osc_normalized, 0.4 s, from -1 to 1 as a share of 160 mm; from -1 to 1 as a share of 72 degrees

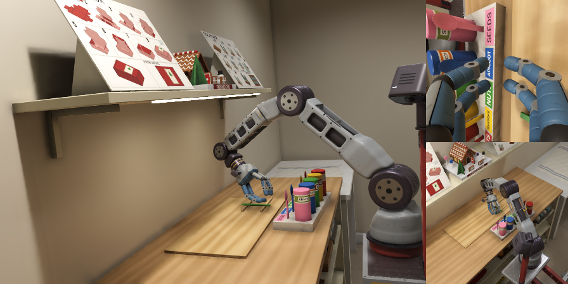R 753 -106 86, -68 30 -67, 70 1 -71, 19, tips 18 -18 147, 18 18 146, -18 17 147, -18 -18 146. Base. Camera 376 1289 467, 37 -92 -11, -93 -37 -9

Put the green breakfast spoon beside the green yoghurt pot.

[0.119, -0.181, -0.026, -0.303, 0.006, -0.287, 0.69, 0.000, 0.000, 0.000, 0.000, 0.000, 0.000, 0.000, 0.000, 0.000, 0.000, 0.000, 0.000, 0.000, 0.000, 0.000]
